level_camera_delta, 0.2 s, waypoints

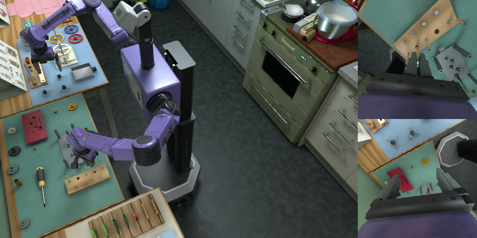R -650 1048 1126, 0 100 0, 98 0 20, 94. L -397 1207 673, 0 100 0, -92 0 40, 10. Base. Camera 1309, 1 79 61, 100 -1 0

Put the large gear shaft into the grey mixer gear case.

R500500500 L479450520500494500490
